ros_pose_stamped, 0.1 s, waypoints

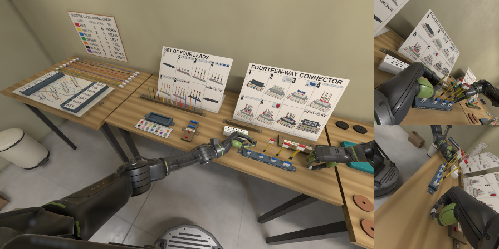R 446 -499 817, 3 7 -100, 29 95 8, 1, tips 15 34 124, 16 56 125, 7 44 65, -10 42 57, -22 41 52. L 492 -240 883, -17 -99 -4, -98 17 -9, 0, tips 15 -43 123, 23 -51 125, 6 -51 124, -10 -43 56, -22 -42 51. Base. Head 6 49. Camera 101 4 1426, 65 7 -75, 10 -99 0
right_pose: {position: {x: 0.4461, y: -0.4987, z: 0.8167}, orientation: {x: 0.149, y: 0.988, z: 0.037, w: 0.007}}
right_gripper: {position: 0.0009}
right_thumb: {thumb_x: 0.0151, thumb_y: 0.0343, thumb_z: 0.1244}
right_index: {index_x: 0.0160, index_y: 0.0563, index_z: 0.1251}
right_middle: {middle_x: 0.0068, middle_y: 0.0441, middle_z: 0.0651}
right_ring: {ring_x: -0.0103, ring_y: 0.0422, ring_z: 0.0573}
right_little: {little_x: -0.0218, little_y: 0.0412, little_z: 0.0519}
left_pose: {position: {x: 0.4923, y: -0.2405, z: 0.8833}, orientation: {x: 0.439, y: -0.571, z: 0.471, w: 0.510}}
left_gripper: {position: 0.0000}
left_thumb: {thumb_x: 0.0152, thumb_y: -0.0429, thumb_z: 0.1233}
left_index: {index_x: 0.0231, index_y: -0.0514, index_z: 0.1254}
left_middle: {middle_x: 0.0057, middle_y: -0.0507, middle_z: 0.1239}
left_ring: {ring_x: -0.0099, ring_y: -0.0428, ring_z: 0.0561}
left_little: {little_x: -0.0219, little_y: -0.0421, little_z: 0.0506}
base: {forward: 0.0000, left: 0.0000, turn_left: 0.000}
head: {pan: 0.104, tilt: 0.850}

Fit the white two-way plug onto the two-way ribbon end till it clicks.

right_pose: {position: {x: 0.4459, y: -0.5007, z: 0.8168}, orientation: {x: 0.153, y: 0.988, z: 0.036, w: 0.007}}
right_gripper: {position: 0.0008}
right_thumb: {thumb_x: 0.0160, thumb_y: 0.0412, thumb_z: 0.1226}
right_index: {index_x: 0.0168, index_y: 0.0507, index_z: 0.1235}
right_middle: {middle_x: 0.0067, middle_y: 0.0440, middle_z: 0.0658}
right_ring: {ring_x: -0.0105, ring_y: 0.0424, ring_z: 0.0573}
right_little: {little_x: -0.0210, little_y: 0.0399, little_z: 0.0531}
left_pose: {position: {x: 0.4921, y: -0.2404, z: 0.8837}, orientation: {x: 0.440, y: -0.568, z: 0.470, w: 0.513}}
left_gripper: {position: 0.0004}
left_thumb: {thumb_x: 0.0162, thumb_y: -0.0498, thumb_z: 0.1208}
left_index: {index_x: 0.0222, index_y: -0.0484, index_z: 0.1239}
left_middle: {middle_x: 0.0062, middle_y: -0.0490, middle_z: 0.1224}
left_ring: {ring_x: -0.0101, ring_y: -0.0422, ring_z: 0.0560}
left_little: {little_x: -0.0216, little_y: -0.0422, little_z: 0.0505}
base: {forward: 0.0002, left: 0.0002, turn_left: 0.000}
